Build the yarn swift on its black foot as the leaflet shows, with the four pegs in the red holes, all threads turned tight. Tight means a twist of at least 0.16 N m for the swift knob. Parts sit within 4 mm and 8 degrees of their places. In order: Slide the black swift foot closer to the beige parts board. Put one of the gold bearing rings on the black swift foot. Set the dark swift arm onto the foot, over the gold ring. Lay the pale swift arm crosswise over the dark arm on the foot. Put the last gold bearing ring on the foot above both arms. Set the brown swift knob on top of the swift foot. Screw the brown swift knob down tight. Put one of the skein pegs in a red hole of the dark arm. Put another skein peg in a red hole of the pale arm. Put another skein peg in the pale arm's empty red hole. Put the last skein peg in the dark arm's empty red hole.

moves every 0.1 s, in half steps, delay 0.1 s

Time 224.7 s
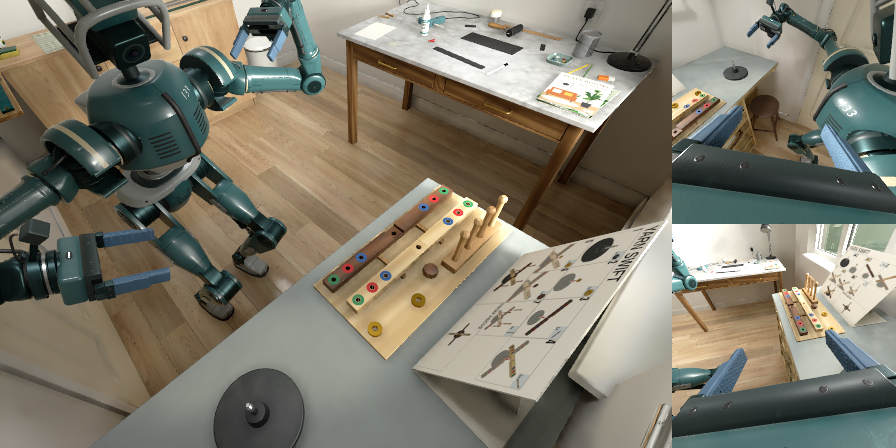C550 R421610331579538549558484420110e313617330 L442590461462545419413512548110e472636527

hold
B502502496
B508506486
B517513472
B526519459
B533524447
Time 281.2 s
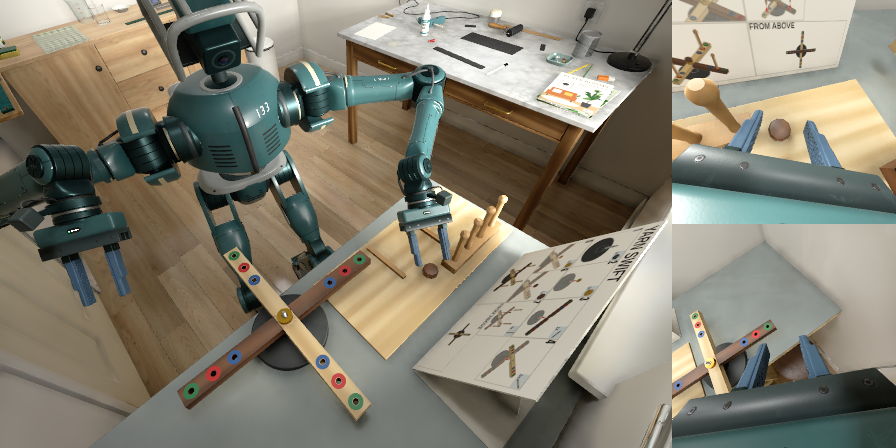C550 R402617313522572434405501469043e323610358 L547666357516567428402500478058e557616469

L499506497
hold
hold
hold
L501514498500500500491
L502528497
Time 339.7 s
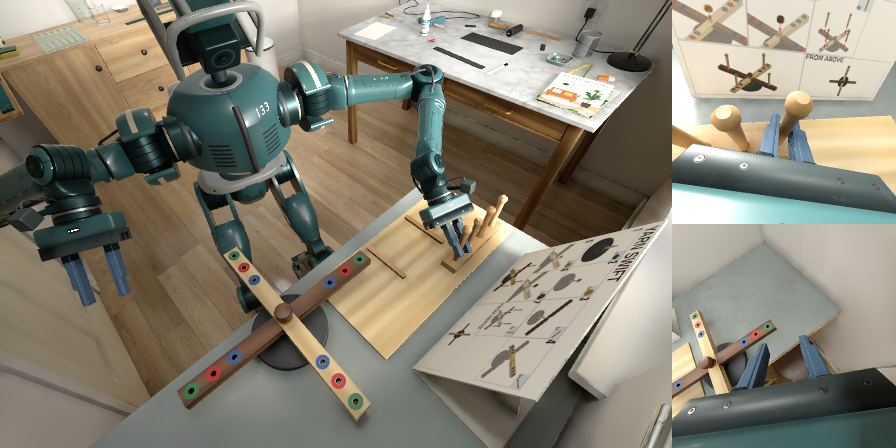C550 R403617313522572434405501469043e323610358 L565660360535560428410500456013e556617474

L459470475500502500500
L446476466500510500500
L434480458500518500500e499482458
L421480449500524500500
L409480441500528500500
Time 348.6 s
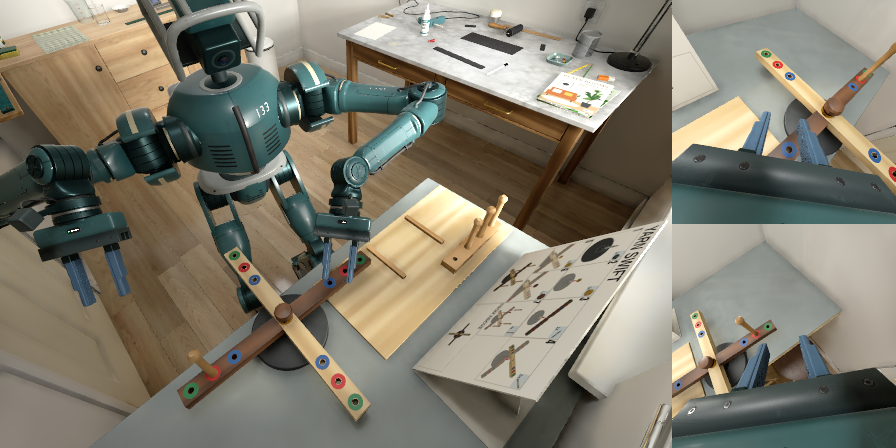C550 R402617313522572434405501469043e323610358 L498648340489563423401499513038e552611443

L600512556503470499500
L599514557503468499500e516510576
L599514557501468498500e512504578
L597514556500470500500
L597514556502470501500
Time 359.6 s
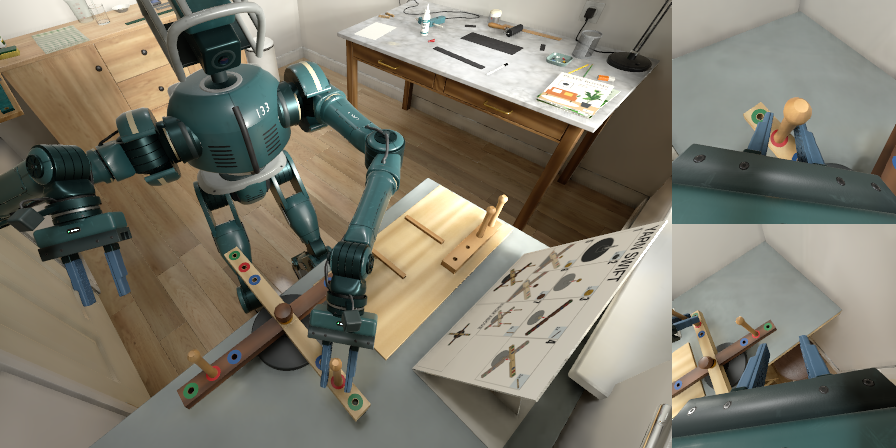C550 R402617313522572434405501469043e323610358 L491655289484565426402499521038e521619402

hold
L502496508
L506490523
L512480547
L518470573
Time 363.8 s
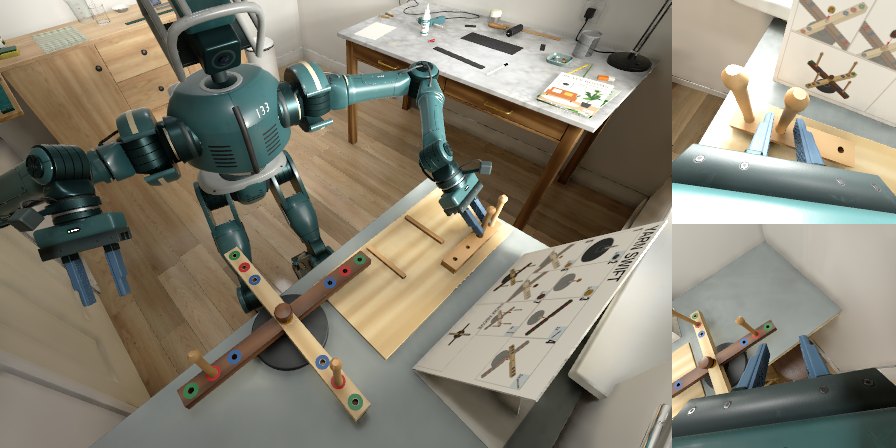C550 R403617313522572434405501469043e323610358 L584666381556567452435500424029e555619481

L507504493
L505502496
hold
hold
L500500500500500500471
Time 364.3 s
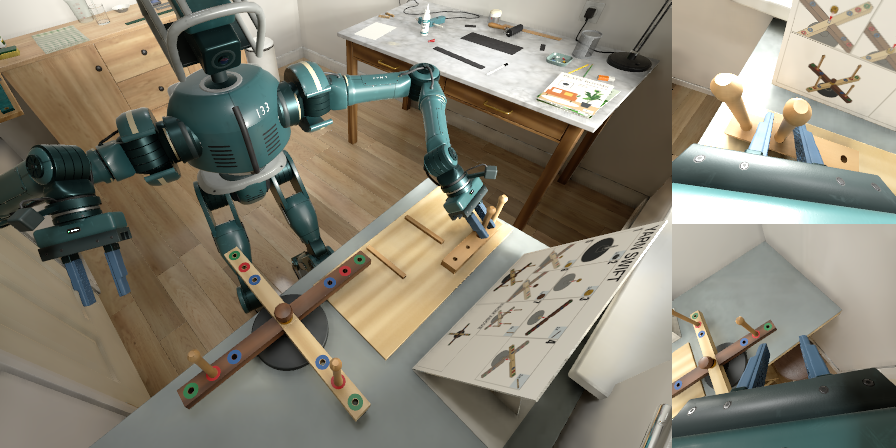C550 R403617313522572434405501469043e323610358 L586667379556567452435500424029e556620480

hold
hold
hold
hold
hold
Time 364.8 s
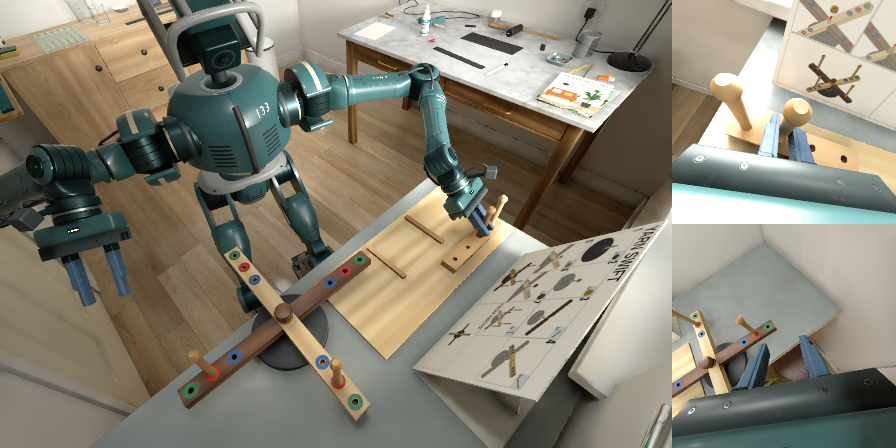C550 R402617313522572434405501469043e323610358 L586667379556567452435500424013e556620480

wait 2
L500484500
L500468500
L496454499
L487450498e498484499
L469460496e499484497
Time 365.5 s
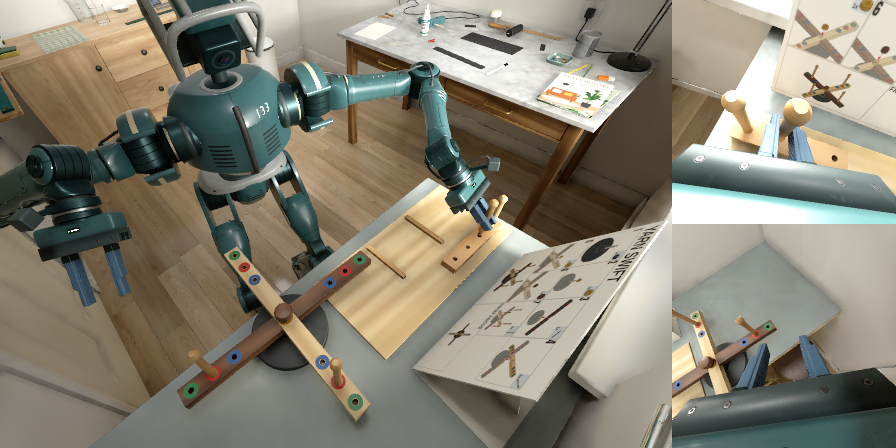C550 R403617313522572434405501469043e323610358 L584658379556567452435500424013e555617481

L451474491500502500500
L438482485500514500500
L426482481500526500500
L410482480499534502500
L398484476499536502500
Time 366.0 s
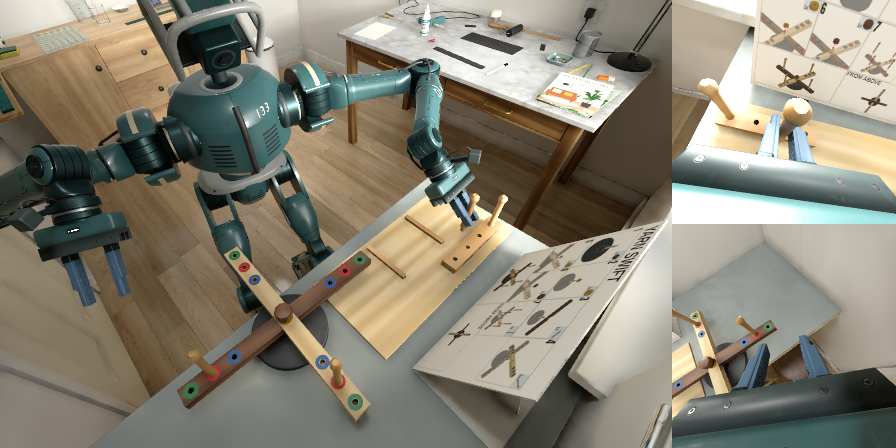C550 R403617313522572434405501469043e323610358 L566652375548567444424500435013e555616480

L390484476500536500500
L387486474500536500500e501486477
L386486476500534500500
L385486477502532501500
L385488477502532501500
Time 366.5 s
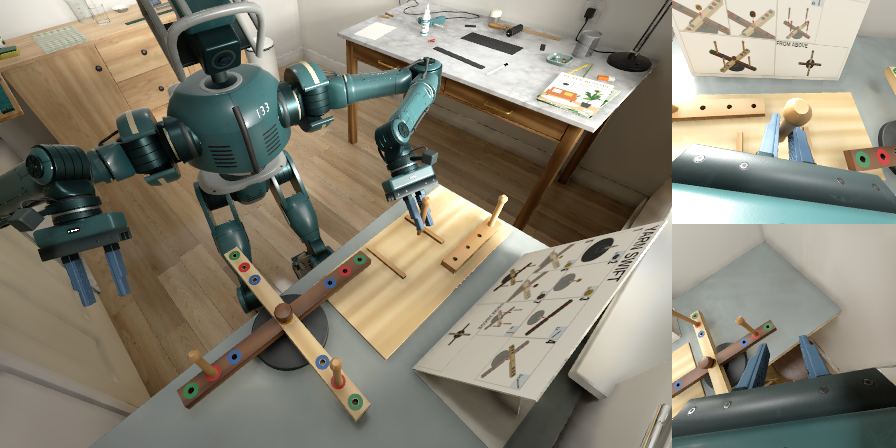C550 R402617313522572434405501469043e323611358 L536648370528568432407500462013e556614474

L386488479500532500500
L385488480499532502500
L384488482499532502500e495482439
L384490482500532500500e494482433
L383490484500534500500e489480430
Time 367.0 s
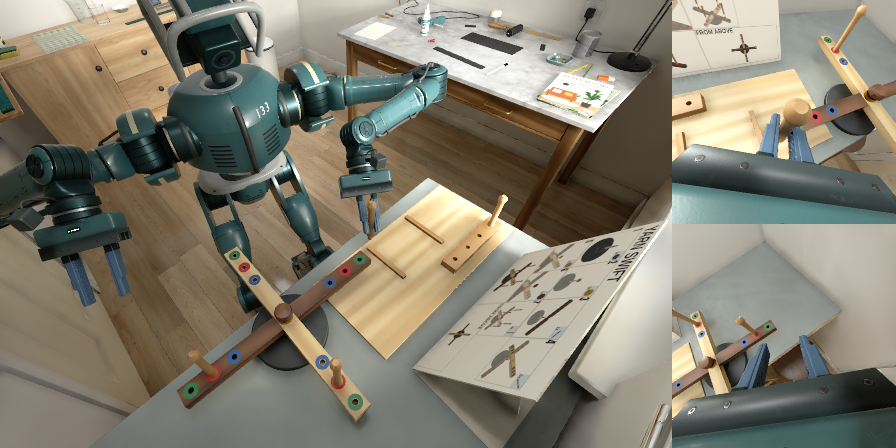C550 R403617313522571434405501469043e323610358 L506645365507567426400500491013e556610458

L384492486500534500500e484484427
L384490486500532500500e481484422
L384490486499532502500e473486419
L385490487499532502500e467486420
L384492489500532500500e463486419
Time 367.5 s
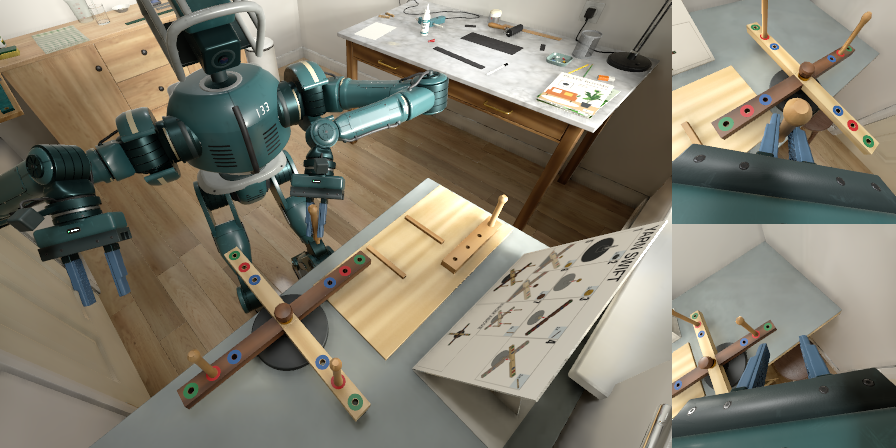C550 R403617313522572434405501469043e323610358 L475643362485567428402500521013e550606437

L383494491500534500500e459490421
L385494492499536502500e455490428
L389496492499536502500e454492435
L398498494500538500500
L407498495500536500500
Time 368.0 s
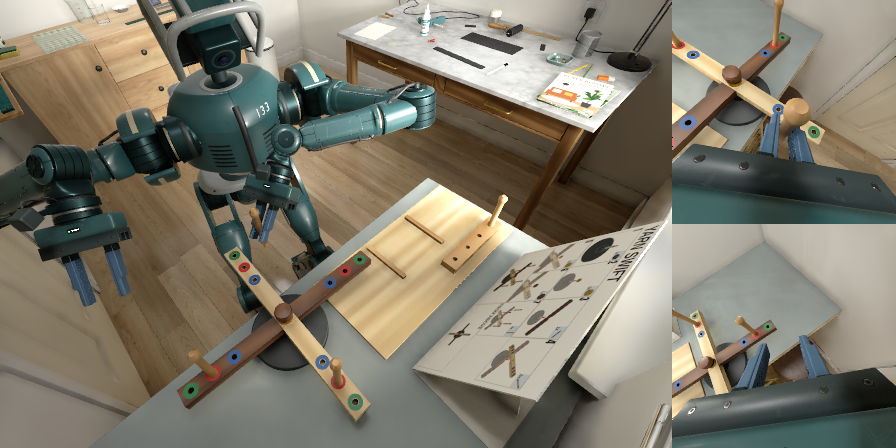C550 R402617313522572434405501469043e323611358 L445642360462568437414500551013e537603418

L414500495499524502500
L421506495499512502500
L446514495500504500500
L471520497e474502478
L491520499
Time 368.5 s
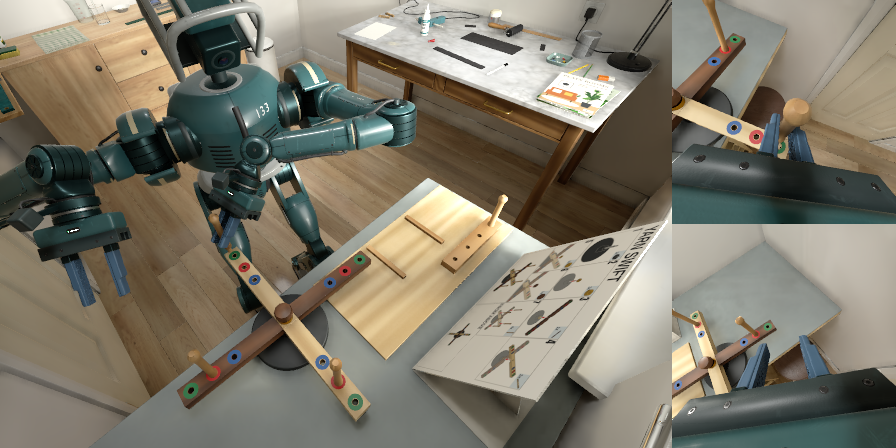C550 R402617313522572434405501469043e323610358 L428644359455567442421500561013e526604407

L498516499
L500510500
L500506500
hold
hold
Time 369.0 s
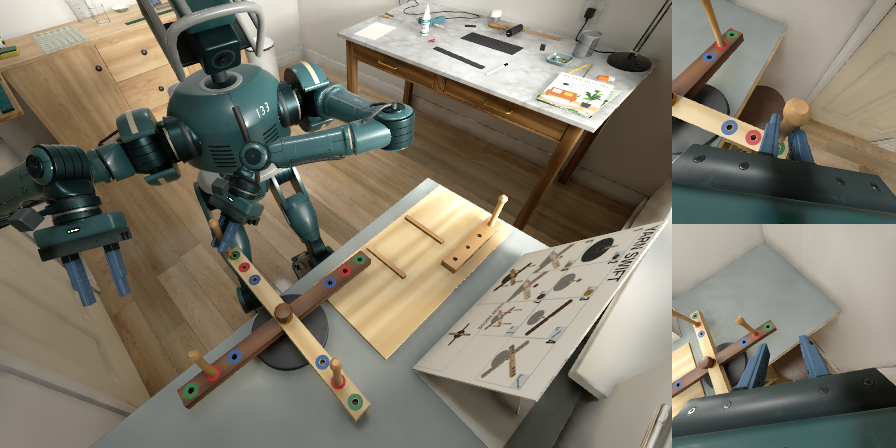C550 R402617313522572434405501469043e323610358 L427647359455567442421500561013e526606407

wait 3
L512500493500500500509
L522502486
L531504480
L533504476
L530504477
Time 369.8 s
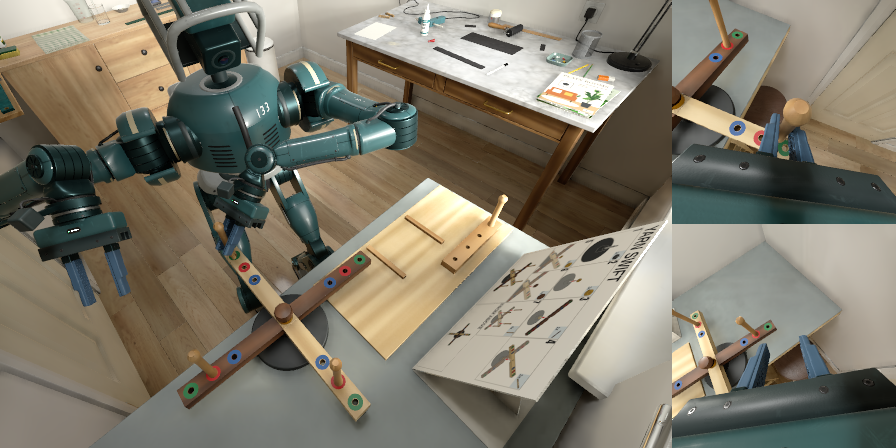C550 R402617313522572434405501469043e323610358 L432648356455567442421500561014e530607410

L523506484
L513510492
L504512498
L501510498
L503506499
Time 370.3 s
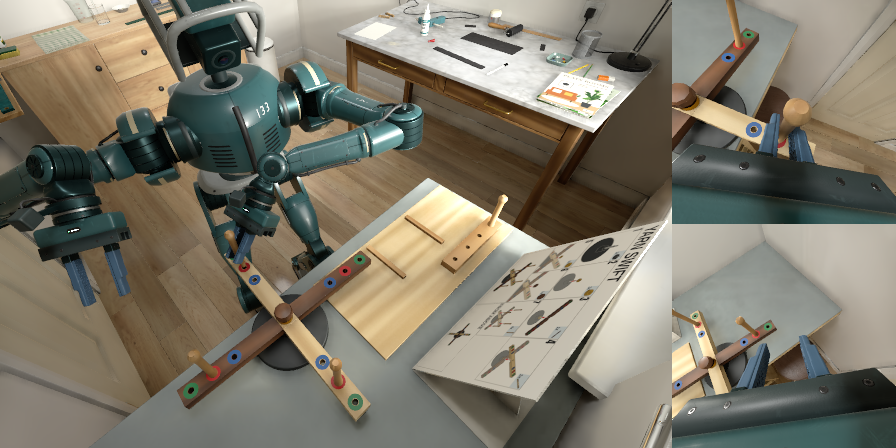C550 R402617313522572434405501469043e323610358 L436650353455567442421499561014e532609411

L502504501
L498502503
L494502501
L495502497
L501504496
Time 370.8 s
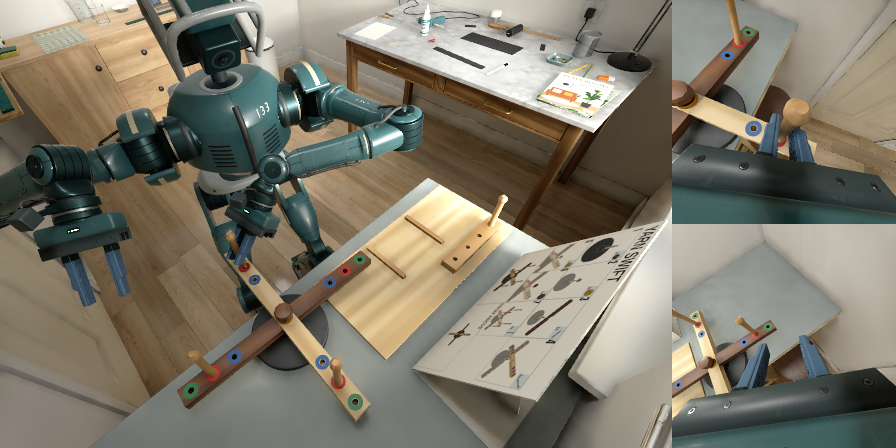C550 R402617313522572434405501469043e323610358 L436651353455567442421500561014e532610411

L506504499
L505502503
L499502504500500500500
L497504501e498494499
L497504498
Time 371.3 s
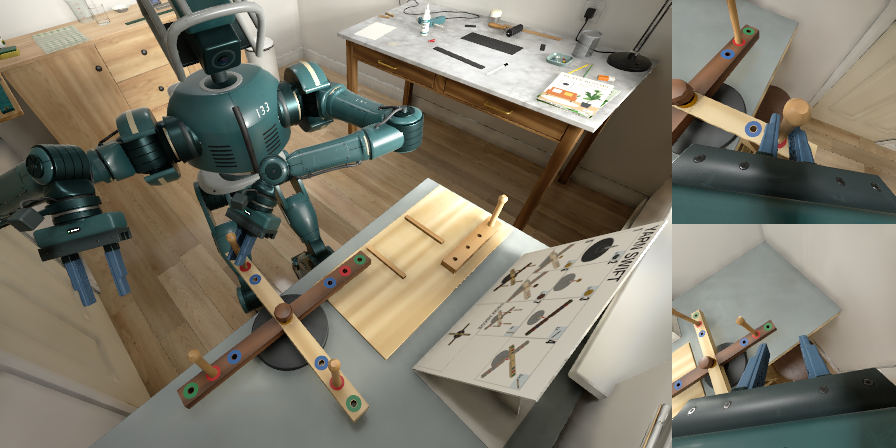C550 R403617313522572434405501469043e323610358 L436651353454567442421499561014e532610411

L499506497
L500510500
L502514501
L502514501
L500510500
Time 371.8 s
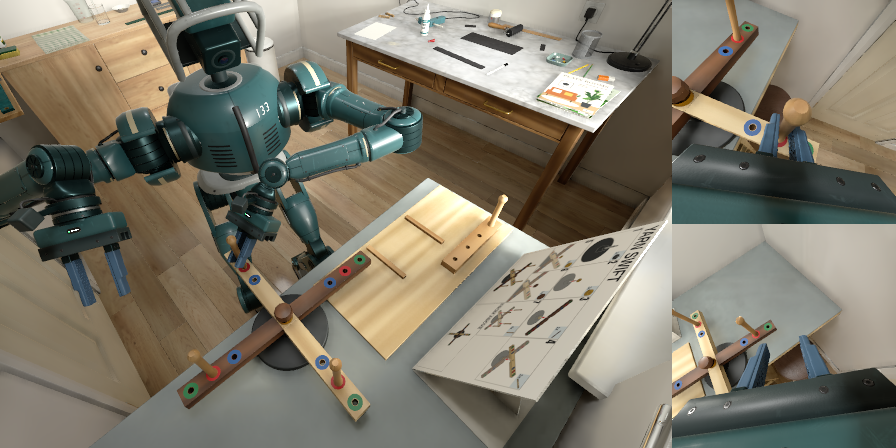C550 R402617313522572434405501469043e323610358 L436654353454567442421499561014e532611411

hold
hold
hold
L500500500500500500524
hold
hold
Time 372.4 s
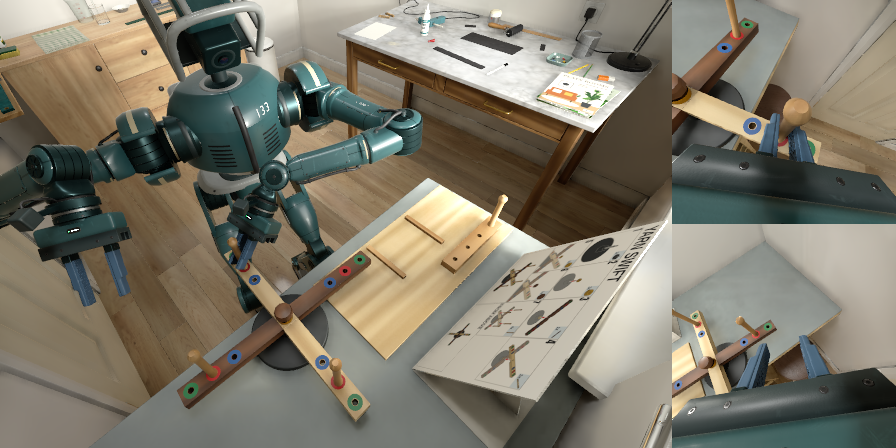C550 R402617313522572434405501469043e323610358 L436655353454567442421499561020e532612411

hold
hold
hold
L505496506
L515490517
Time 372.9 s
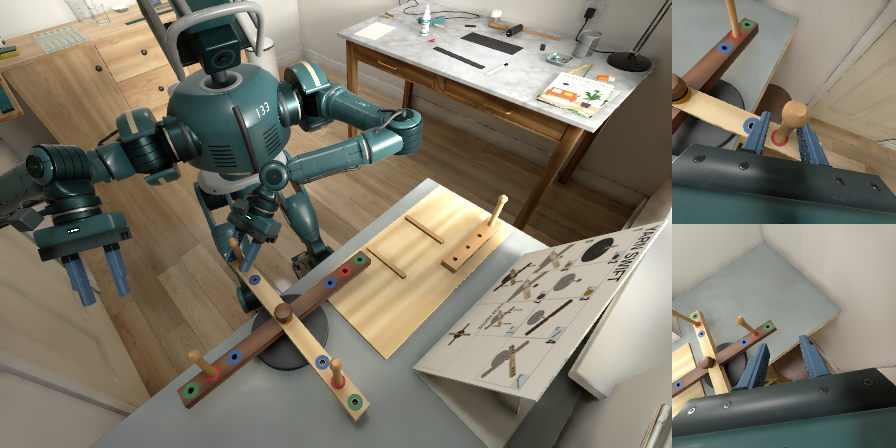C550 R402617313522572434405501469043e323610358 L436655353454567442421499561038e532612411

L530480535
L549472553
L571472553500496500500e555476576
L586482534500492500500
L591492516500482500500
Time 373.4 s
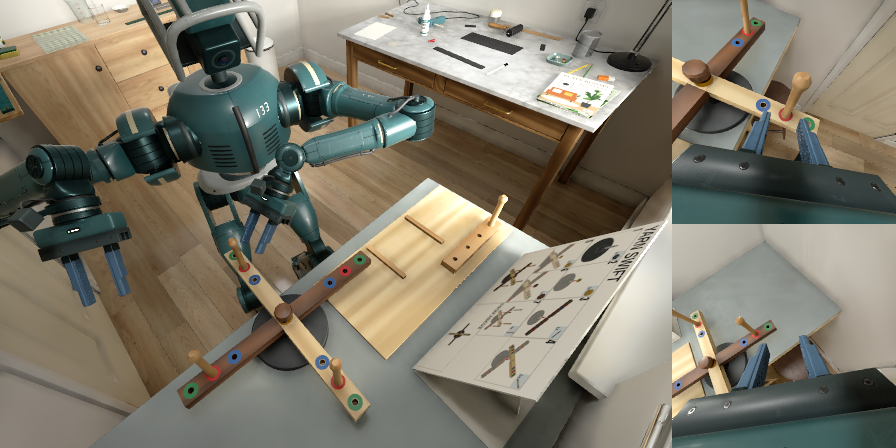C550 R403617313522572434405501469043e323611358 L449649363456567441420499559038e545608427

L589498505500472500500
L592502500500464500500
L599504497501462498500e526500561
L605504494501462498500
L611504493500462500500
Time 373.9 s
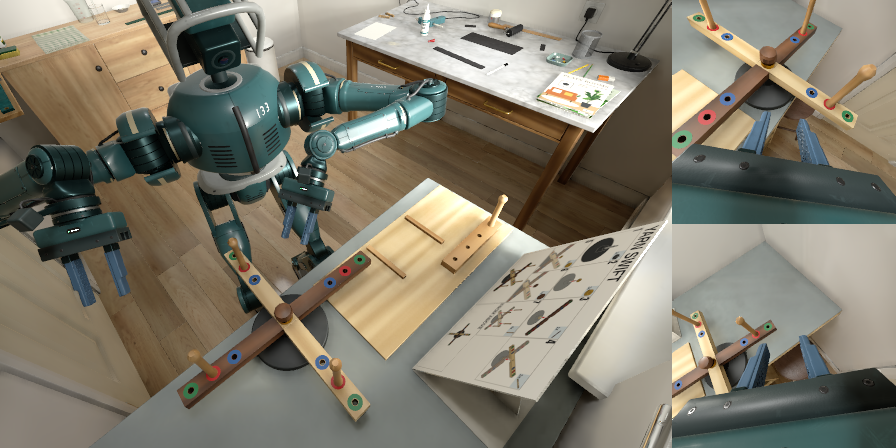C550 R403617313522572434405501469043e323611358 L474649364474567431406500535038e553609444

L614504495500462500500
L616506499500462500500e512506561
L614506503500462500500
L614508507500462500500
L612508513501462498500
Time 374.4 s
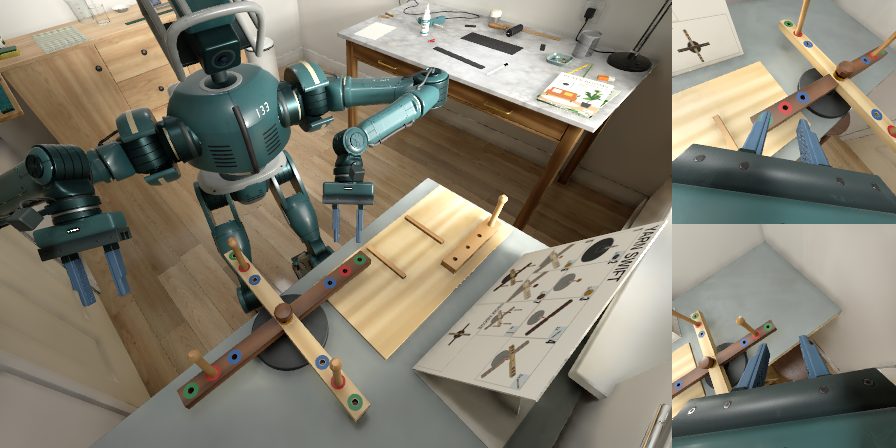C550 R402617313522571434405501469043e323610358 L504650363499567426400499500038e556613461

L609506518501464498500
L605508523498462499500
L603510526498462499500e499506545
L601510530500462500500e499500545
L600508534500462500500
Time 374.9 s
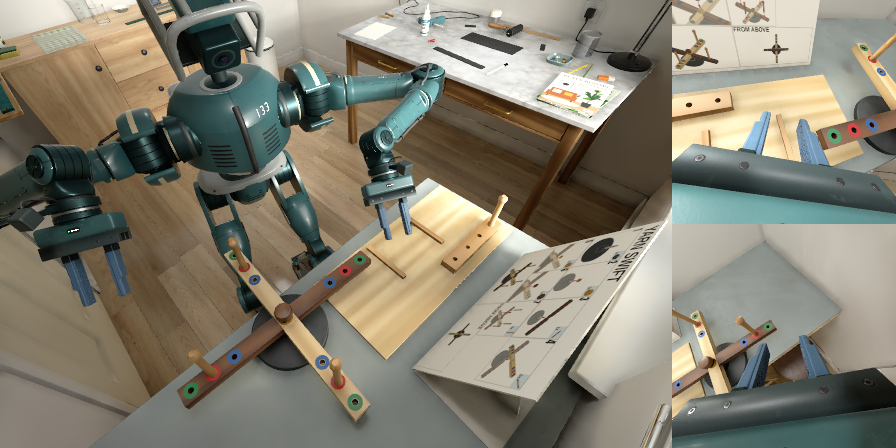C550 R403617313522572434405501469043e323610358 L533653368525567430406500467038e556615474

L598510540501462498500
L596510543501462498500
L592512546500462500500
L588512545500462500500
L578510541500464500500
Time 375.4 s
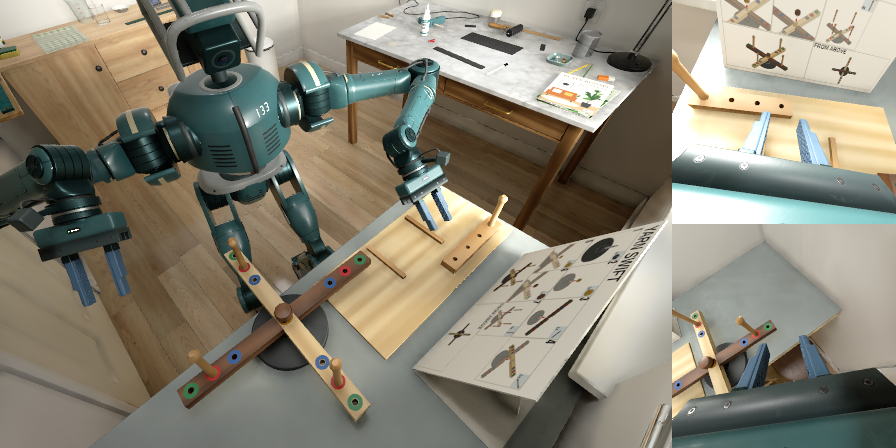C550 R402617313522572434405501469043e323610358 L559655379547567443423500436038e555617483

L572508537500462500500
L562510533500462500500
L555510530499462497500
L557512529499472497500
L565516529500486500500
